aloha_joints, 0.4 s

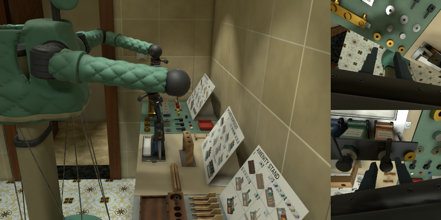R joints 84 10 -108 115 -119 76 -86, 550 187 187, 23 8 -97, -30 95 0, 37. L joints 109 89 -117 127 84 -83 -125, 537 508 311, 0 0 -100, 28 -96 0, 35. Torso joints 843. Base. Camera 516 -1446 835, 4 93 -35, 100 -4 1
[1.898, 1.549, -2.048, 2.222, 1.473, -1.446, -2.179, 0.32, 1.462, 0.180, -1.878, 2.012, -2.079, 1.329, -1.506, 0.34, 0.843, 0.000, 0.000, 0.000]

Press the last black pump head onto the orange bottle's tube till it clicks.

[1.898, 1.549, -2.048, 2.223, 1.473, -1.447, -2.178, 0.32, 1.512, 0.230, -1.842, 2.075, -2.013, 1.359, -1.513, 0.34, 0.843, 0.000, 0.000, 0.000]
